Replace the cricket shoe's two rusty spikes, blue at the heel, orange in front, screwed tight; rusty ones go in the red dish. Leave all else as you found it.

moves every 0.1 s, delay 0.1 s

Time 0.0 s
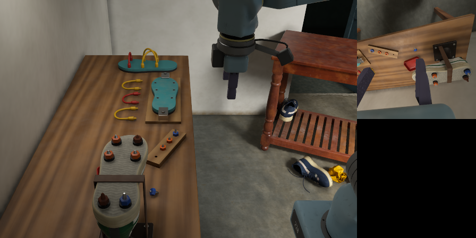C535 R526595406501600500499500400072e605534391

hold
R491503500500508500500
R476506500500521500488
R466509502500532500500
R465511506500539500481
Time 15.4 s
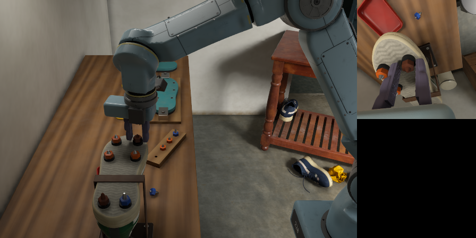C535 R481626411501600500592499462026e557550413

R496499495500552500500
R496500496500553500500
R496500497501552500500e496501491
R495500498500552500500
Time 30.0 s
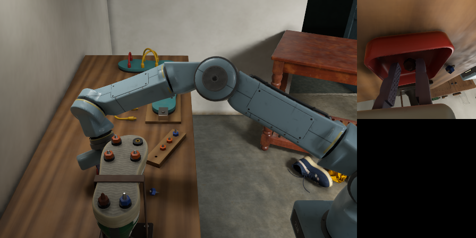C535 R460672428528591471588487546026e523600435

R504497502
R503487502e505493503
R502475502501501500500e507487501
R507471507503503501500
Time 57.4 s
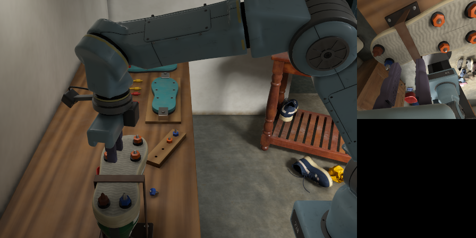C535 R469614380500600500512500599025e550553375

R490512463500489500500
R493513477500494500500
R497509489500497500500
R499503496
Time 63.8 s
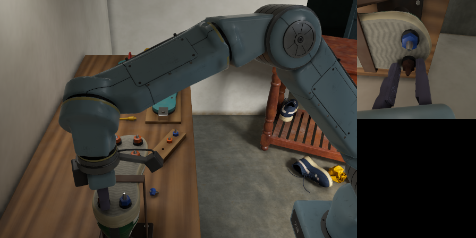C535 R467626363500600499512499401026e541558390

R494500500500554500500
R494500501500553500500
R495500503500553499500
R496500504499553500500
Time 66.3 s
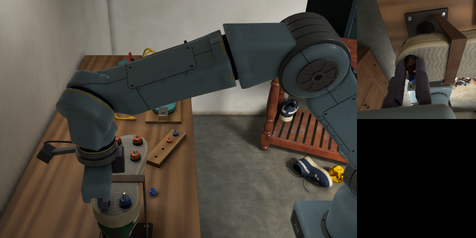C535 R466627368500600500490501600016e545557371

hold
R499499500500490501500
R498499500500477501500
R497499499501464500500
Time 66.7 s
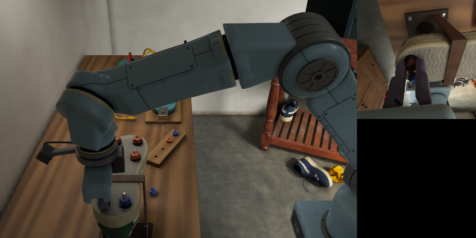C535 R466627368500600500479500598016e545557372

R497499499501453500500
R497499498500448500500
R497499497500448500500e496501515
R498499497501448500500
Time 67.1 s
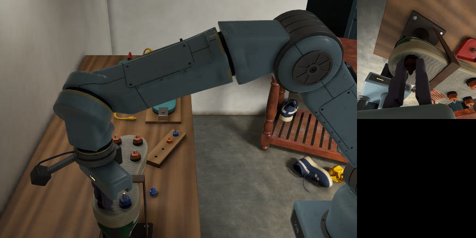C535 R465627367500600500421500561016e543558377

R499499496501447500500
R500499496500448500500
R500499496500447500500
R501499496501448500500
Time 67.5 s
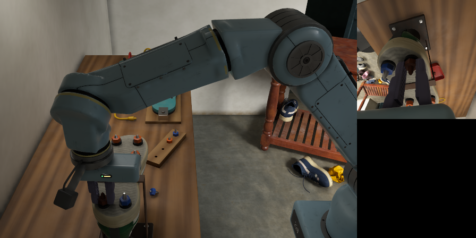C535 R464627366500600500401500485016e542558382

R502499497500448500500
R503499497500448500500
R503499497500447500500
R504499498500448500500
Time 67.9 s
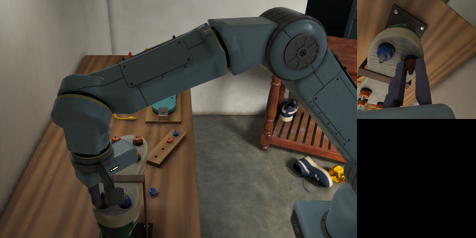C535 R465627364500600500442500418016e541558386

R504499499500448500500e500499514
R504499500500447500500
R504499501500447500500
R504499501500447501500
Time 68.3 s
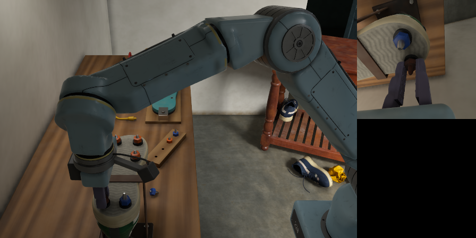C535 R466626364500600500519500402016e541558391

R504499502500448500500
R503499503500447500500
R503499503500447500500
R502499504500447500500
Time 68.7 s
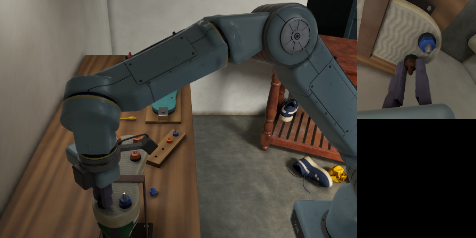C535 R468626365500600500584500445016e541558396

R501499504500448500500e497504515
R501499504500449500500
R500499504500451500500
R500499503500458500500
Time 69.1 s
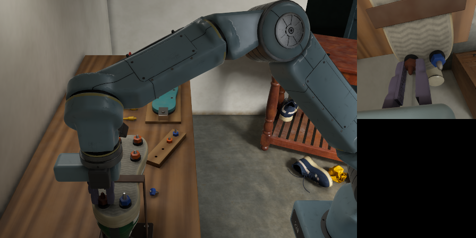C535 R468626366500600500598500521016e540560402

R499499503500467500500
R500499502501480500500
R500499501500492500510
R500499501500499500500
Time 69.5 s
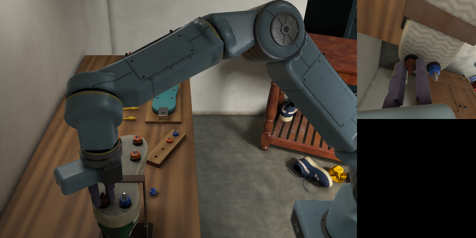C535 R468626367500600500581500559016e539561403

hold
R500500499
hold
R502501500500507500500
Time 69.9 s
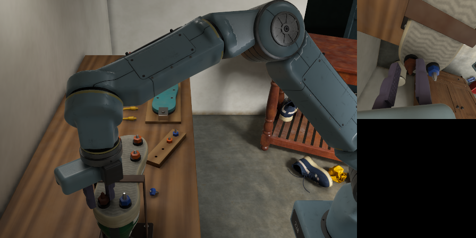C535 R468626367500600500581500559026e539561403

R504501500500517500500
R504500499500530500500
R502500497500542500500
R501500495500548500500e503497491
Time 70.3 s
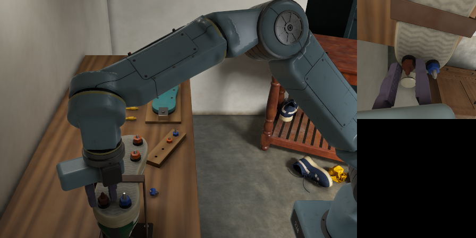C535 R469626367500600500596500528026e541559401

R500500494500550500500
R499500495500551500500
R498499495500551500500
R497499496500553500500
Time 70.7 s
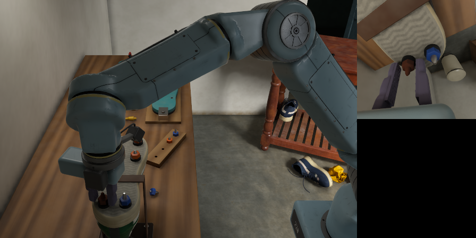C535 R469626364500600500588500453026e542558395

R496500496500552500500
R495500496500553500500
R495500498500552500500
R494500499499553500500
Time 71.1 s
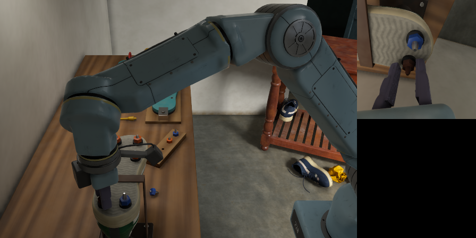C535 R467626363500600500527500404026e542558389

R494500501499553500500e498502492
R494501502500555500500e498502492
R495501502500555500500
R496500503500556500500
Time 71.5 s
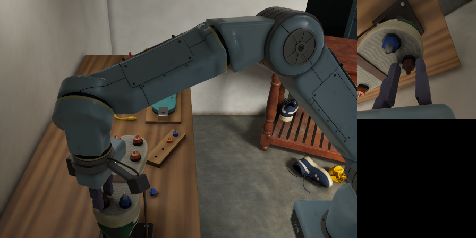C535 R464626363500600500448500415026e541558385

R497500505500555500500
R497500506500555500500
R498500506499554500500
R499500505499553500500
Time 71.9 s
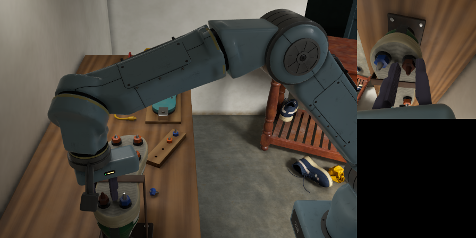C535 R463626365500600500402500482026e541558380

R501499504500544500500
R501500503500531500500
R501500502500517500500
R500500501500505500500
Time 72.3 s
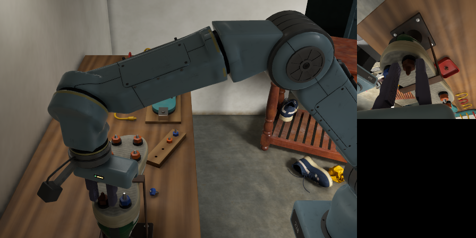C535 R463626367500600500408500539026e542558377

hold
hold
R502500499500500500492
R504500498500500500474
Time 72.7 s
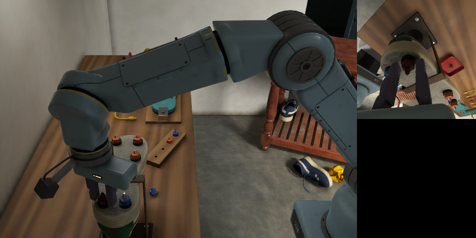C535 R463626367500600500409500541026e542558377

hold
hold
hold
R500500500500498500500
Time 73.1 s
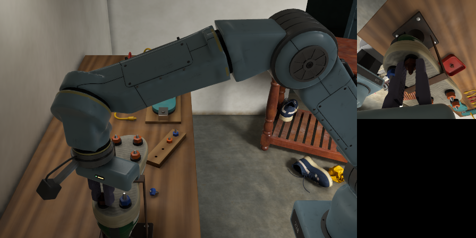C535 R464626367500600500409500541016e543558377

R499500499500487500500
R499500498500473500500
R500500497500460500500e498500511
R500500497500451500500
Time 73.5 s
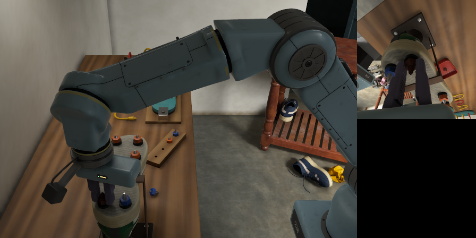C535 R464626366500600500401500514016e542558380

R501500497500446500500
R501500497501446500500
R502500497501446500500
R503500498500446500500
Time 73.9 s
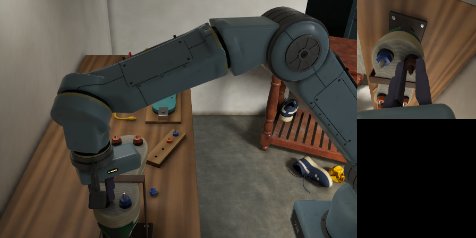C535 R464626365500600500422500437016e541558384

R503500498500446500500
R504500499501445500500
R504500500501445501500e500500514
R504500501500446500500
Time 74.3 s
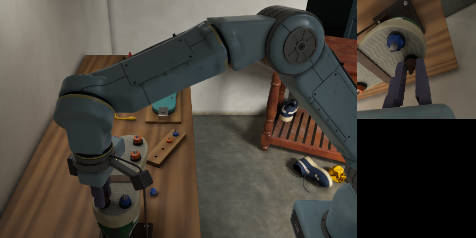C535 R466626364500600500494500400016e541558390

R504500501501447500500
R503500502501447501500
R503500503500448500500
R503500503500449500500
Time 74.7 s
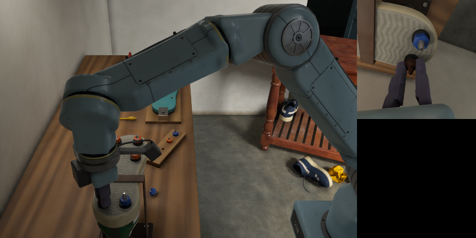C535 R467626364500600500569500427016e541558395

R502500503500448500500
R501500504501447500500
R501500504500449501500
R500500504500449501500e497504515
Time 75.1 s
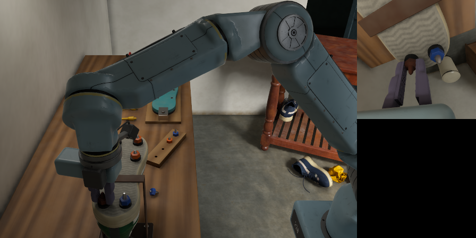C535 R468626366500600500600500498016e540559400

R499500503500455500500
R499500503500466500500
R500500502500478500500
R500500501500491500510
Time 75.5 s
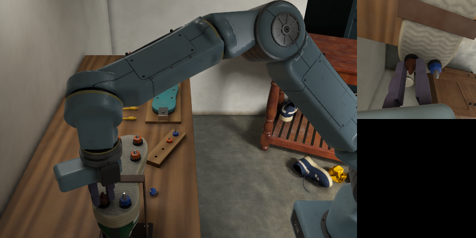C535 R468626367500600500583500556016e539561403

hold
hold
hold
hold
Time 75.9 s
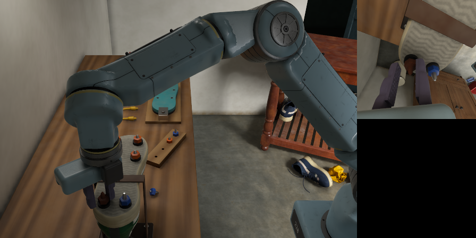C535 R468626367500600500581500559026e539561404

R501500500500507500500
R504500500500516500500
R504500499500528500500
R503500497500541500500
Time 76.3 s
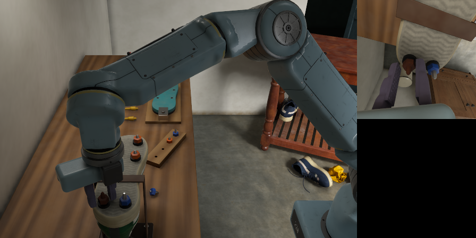C535 R469626367500600500592500538026e540560402

R501500495500549500500
R500500494500551500500
R499500495500551500500
R498500495500551500500e500499490
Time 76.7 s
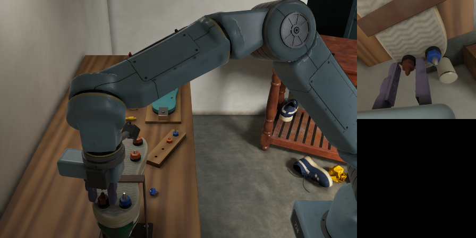C535 R469626365500600500594500465026e542558397

R497500495500553500500
R495501496500553500500
R495500497500553500500
R495500498500552500500
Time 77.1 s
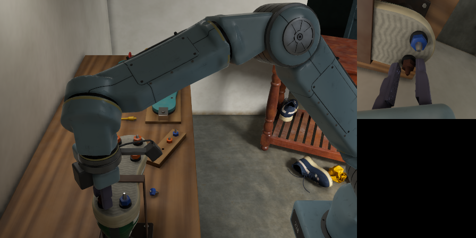C535 R467626363500600500539500408026e541558391

R495500499500552500500
R494500500499554500500
R494500502499555500500
R495500503500555500500
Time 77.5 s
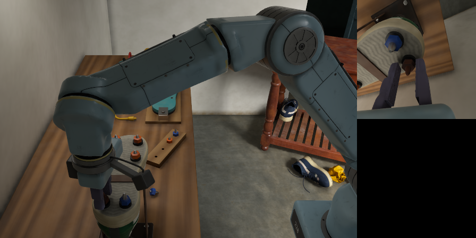C535 R465626363500600500460500409026e541558386

R496500503500556500500e499502492
R496500504500555500500
R497500506500554500500
R499500505499556500500
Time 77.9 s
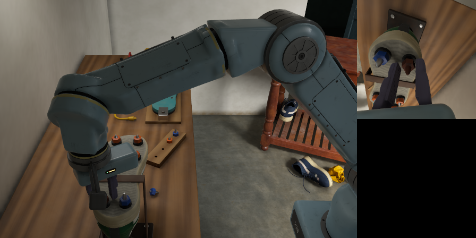C535 R463626365500600500405500470026e541559382

R500500506499554500500
R500500505500544500500
R500500503500533500500
R500500502500518500500
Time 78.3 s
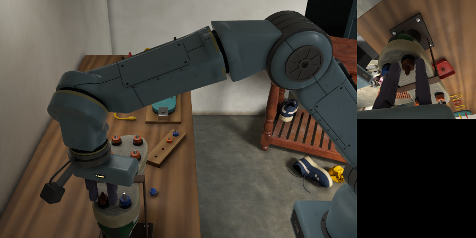C535 R463626367500600500407500536026e542558378

R500500501
hold
hold
R502500499500500500492
R504500498500500500474
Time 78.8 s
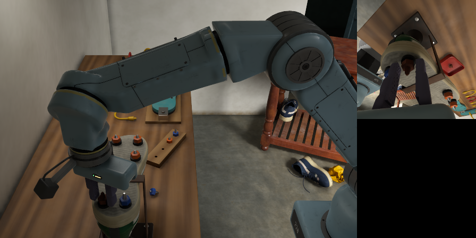C535 R463626367500600500409500541026e542558378

hold
hold
R501500500
R500500500500498501500
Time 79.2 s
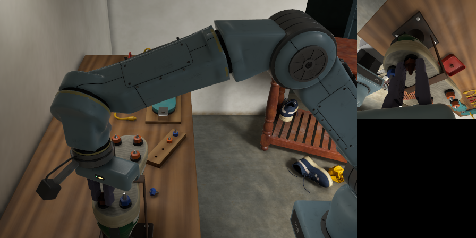C535 R464626367500600500409500541016e543558378

R500500499500487500500
R500499499500474500500
R500499498500460500500
R500499497500451500500
